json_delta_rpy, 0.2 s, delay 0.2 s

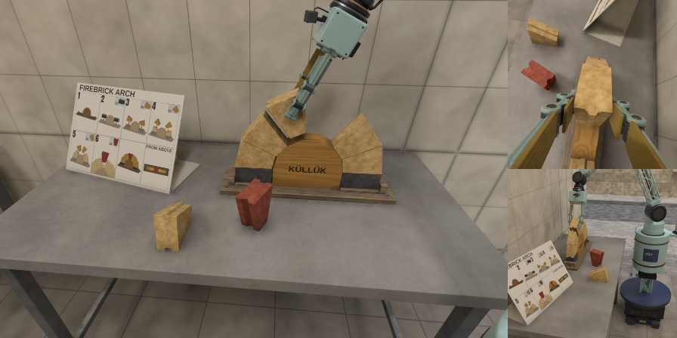R 392 -577 266, 43 0 -90, 1 -100 0, 54. Camera 432 148 514, 8 -84 -53, -100 -9 0

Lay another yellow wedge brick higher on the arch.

{"arm": {"position": {"x": 2.6, "y": -0.4, "z": -8.5}, "grip": 0.23}}
